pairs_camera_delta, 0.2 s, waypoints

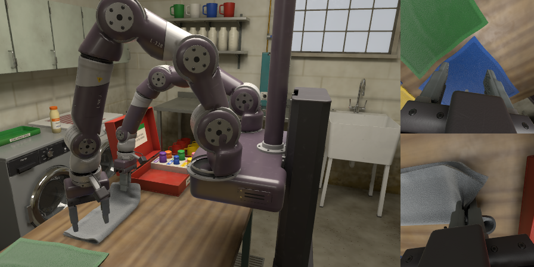R -307 220 1191, -7 98 17, 32 -14 94, 10. L -276 219 734, -7 91 40, 87 -14 47, 62. Base. Camera 623, 1 -96 -29

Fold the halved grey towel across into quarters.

R: position x=-8 y=-28 z=-40 rotation rx=+1.5 ry=-0.1 rz=-0.8 grip=-5 | L: position x=+1 y=+0 z=-1 rotation rx=+0.1 ry=+0.0 rz=+0.0 | base forward=+0 left=+0 turn_left=+0.0
